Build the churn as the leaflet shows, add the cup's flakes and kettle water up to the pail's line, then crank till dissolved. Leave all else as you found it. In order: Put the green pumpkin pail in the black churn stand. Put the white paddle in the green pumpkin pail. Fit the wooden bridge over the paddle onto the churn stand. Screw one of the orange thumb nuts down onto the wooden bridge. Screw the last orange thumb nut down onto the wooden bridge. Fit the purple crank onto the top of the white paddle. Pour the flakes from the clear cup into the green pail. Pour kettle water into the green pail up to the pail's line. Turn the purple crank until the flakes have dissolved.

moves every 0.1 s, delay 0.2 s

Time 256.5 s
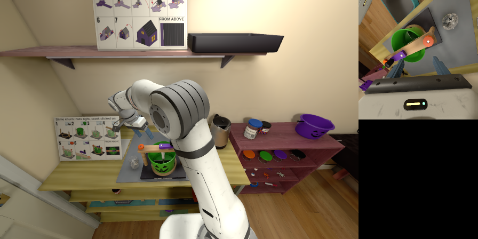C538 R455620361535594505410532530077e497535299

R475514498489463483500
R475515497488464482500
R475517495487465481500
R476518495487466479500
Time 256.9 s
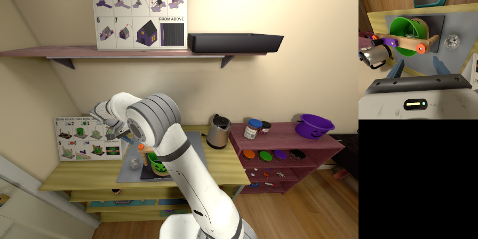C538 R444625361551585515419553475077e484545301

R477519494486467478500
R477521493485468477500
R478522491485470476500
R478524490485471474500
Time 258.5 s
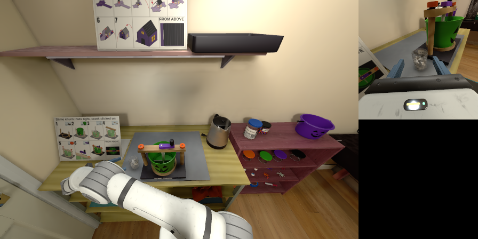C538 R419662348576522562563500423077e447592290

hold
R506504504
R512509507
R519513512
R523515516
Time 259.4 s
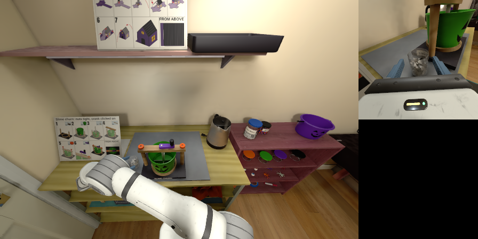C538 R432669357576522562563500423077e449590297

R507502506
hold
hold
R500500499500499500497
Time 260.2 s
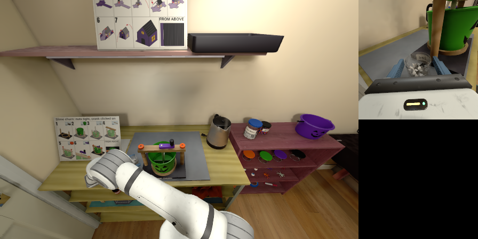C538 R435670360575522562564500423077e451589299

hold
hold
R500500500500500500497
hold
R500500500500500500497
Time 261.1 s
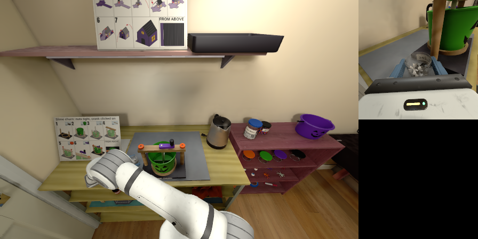C538 R435670360575522562564500423064e451589299

hold
R500499499500500500497
hold
R500500500500500500497
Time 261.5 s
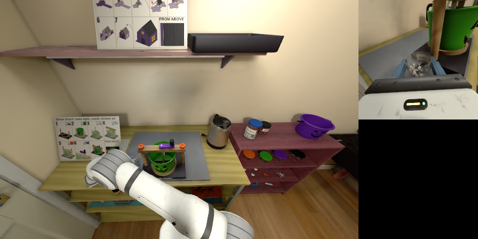C538 R435670360575522562564500423058e451589299

hold
hold
hold
hold
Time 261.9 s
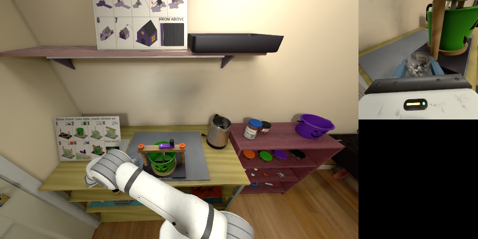C538 R435670360575522562564500423056e451589299

R500495500
R500488500
R501477500
R502469497
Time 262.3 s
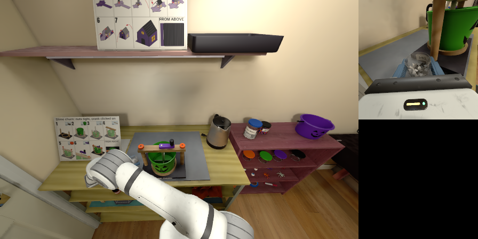C538 R435669360575522562564500423056e451587299

R508469487498500502500
R514473475495499504500
R520477464492499506500
R524479458491499506500
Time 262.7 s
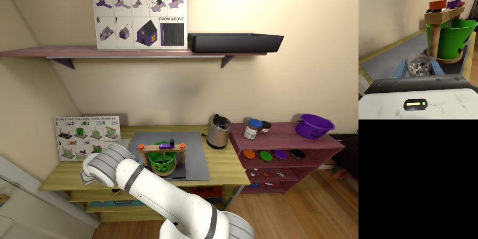C538 R437657357574525562564499423056e456574295

R526481457490498507500
R528480461490498507500
R530479469490499507500
R532478478490499507500
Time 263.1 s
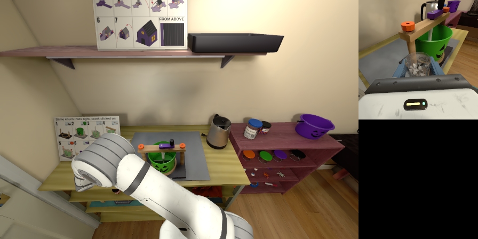C538 R447649340569539560567496426056e467553285

R534476488490498507500
R536474496490498507500
R535475503491499506500
R531478507492499505500
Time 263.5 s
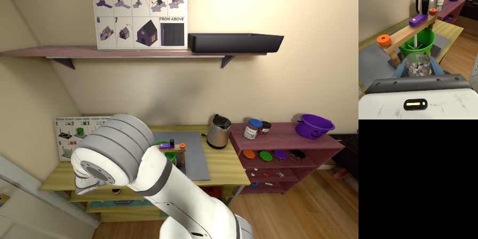C538 R460639333563554556570493429056e485536280

R522484507494499504500
R514490504
R506495502499500501500
hold
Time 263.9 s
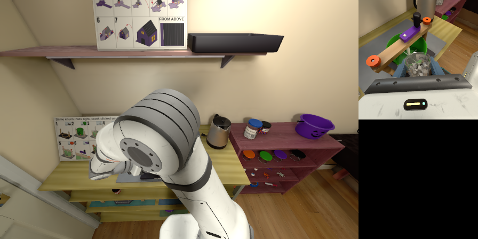C538 R471631335558564551572490431056e499528279

hold
hold
R500502500496500502500
R500504500491500506500
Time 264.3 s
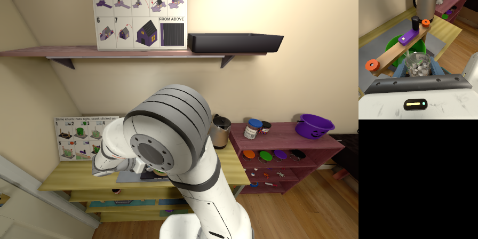C538 R472631335557564551572491431056e500528279

R501505501487501509500
R501505501485501510500
R501505501484500510500
R501505501484500510500
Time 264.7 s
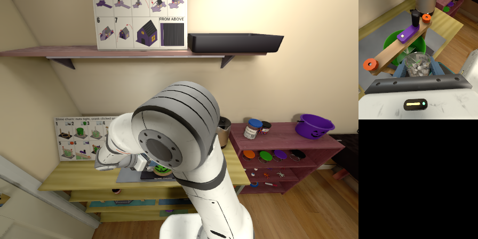C538 R472632336552575541572488432056e505526280

R501505501484500510500
R501504501484500511500
R501504501485500511500
R501504500485500510500
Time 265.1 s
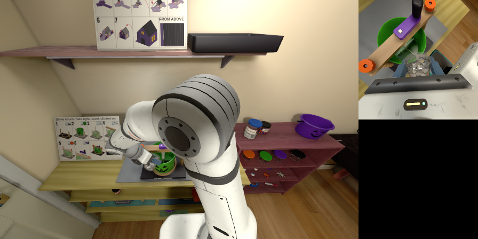C538 R473634336540589522574483435056e511524282

R500503500485500509500
R499502500486500510500
R499501499486500510500
R499501499486500509500
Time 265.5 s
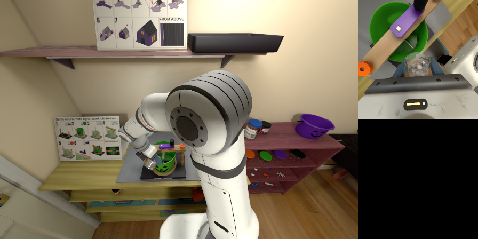C538 R473636336526596502577480439056e514524285

R499500499486500509500
R500500500486500509500
R501498499486500509500
R500497499486500509500
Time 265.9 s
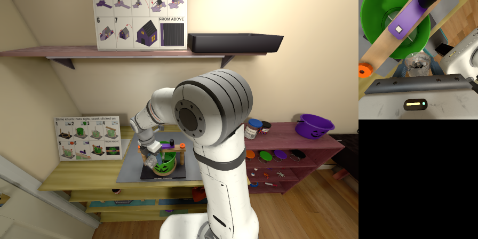C538 R472636336513598483580480443056e516525289

R499496500486500510500
R500496500486500510500
R501495500486500509500
R501494500486500509500
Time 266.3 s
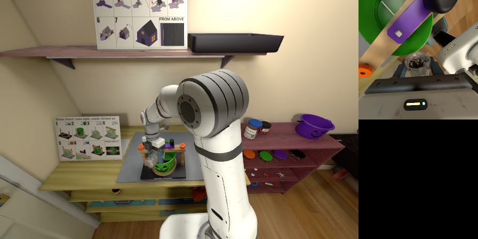C538 R472635336500593464583480448056e516527295

R500493500486500509500
R500492501486500509500
R501492501486500509500
R501492501486500509500
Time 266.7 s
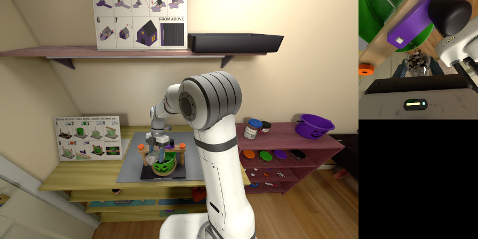C538 R473632336489584446585481452056e517529302

R501492500487500508500
R500493500489500507500
hold
hold
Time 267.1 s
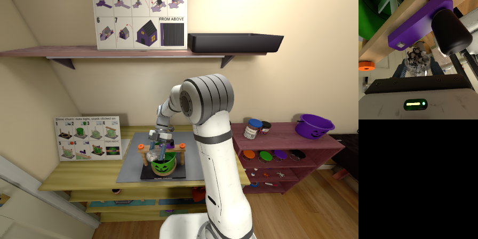C538 R473629337479570432588482455056e517533309

R500499500499500500500
hold
hold
hold
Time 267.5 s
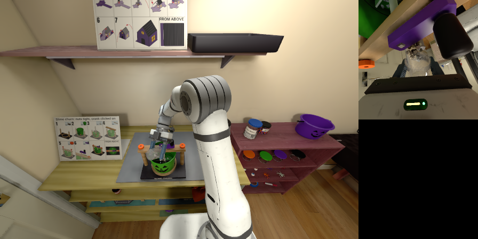C538 R473628337478567429588483456056e517533310

R500500499
hold
hold
hold
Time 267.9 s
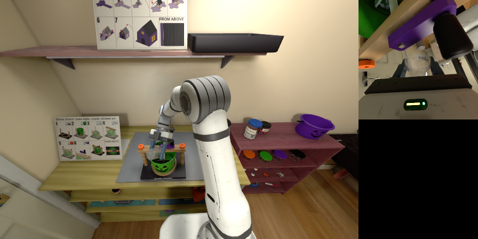C538 R473629337478567429588483456056e517533310

hold
hold
R500502499506500496500
R500504499513500492500
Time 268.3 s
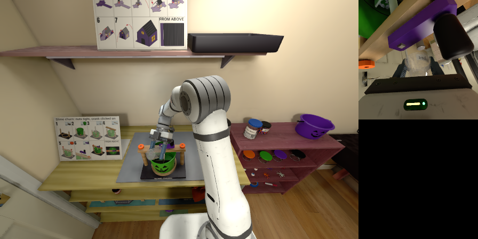C538 R473629337478567429588483456056e517533310

R499507497521500487500
R499509498526500483500
R500509499530500480500
R500507500531500480500
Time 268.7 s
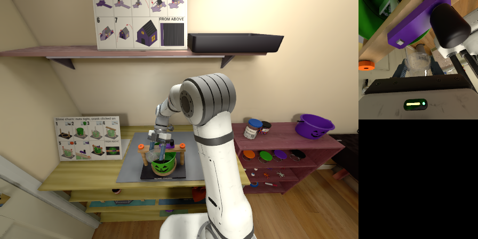C538 R473631336491585449585480451056e517528300

R501505500531500480500
R501503501530500480500
R500500501530500480500
R500498501530500480500
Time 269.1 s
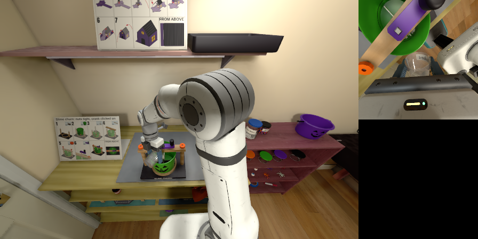C538 R473634336514598484580479443056e516524286

R500496500531500480500
R499496500530500480500
R494497501529500481500
R490502501527500483500
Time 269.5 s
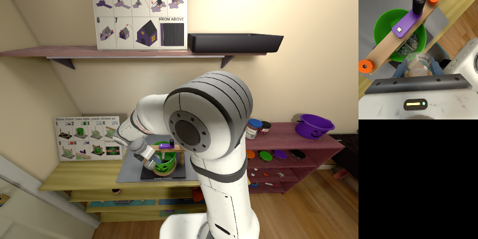C538 R473633336541588525574484435056e509525280

R480514502522501485500
R471526503518502488500
R463536507514502490500
R459540511512502491500
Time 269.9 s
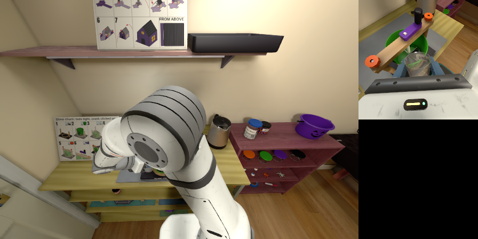C538 R467636336559562551571490430056e488534282

R458538519512502491500
R457534527513503491500
R460525537513503491500
R465518543513503491500
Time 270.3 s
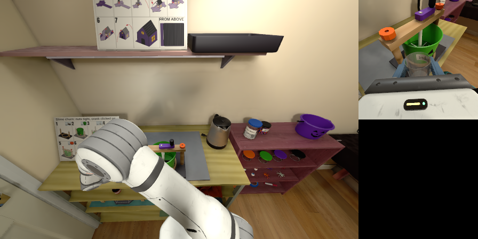C538 R450652342568543559567494426056e464558289

R473516541511502492500
R482518532508501494500
R491521518504500497500
R497523507
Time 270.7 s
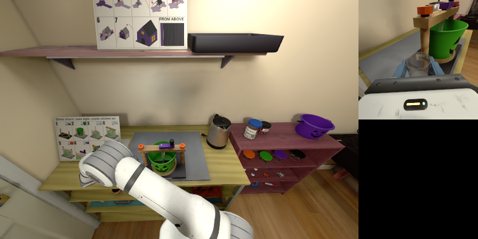C538 R437660357575524561564499423056e453581297

R500519501
R500513500500500500520
R500506501
hold
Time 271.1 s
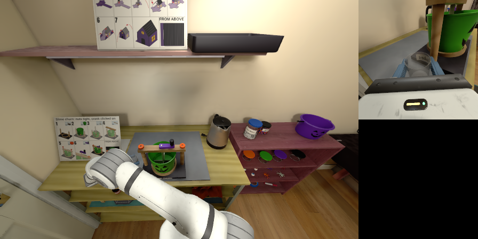C538 R435669360575522562564500423056e451589299

hold
hold
hold
hold
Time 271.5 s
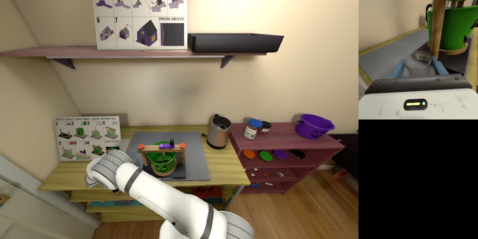C538 R435670360576522562563500423076e451590299

hold
R498495497
R495489495
R489480491
R486473488500500500474
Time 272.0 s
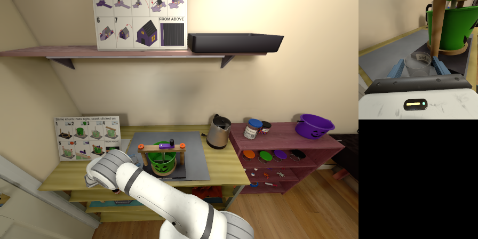C538 R435669359576522562563500423076e451588298

R485469489500501501500
R490471495500502501500
R505479514499507503500
R520487532498511504500
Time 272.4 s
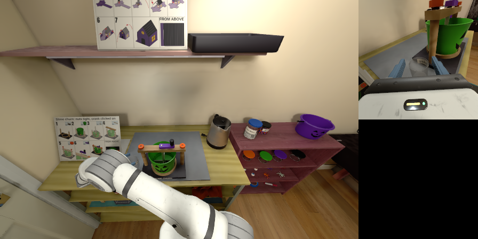C538 R429658356576522561563500422062e451583295

R531493545497514506500
R535495548497514506500
R539495546498514505500
R542495543499513505500
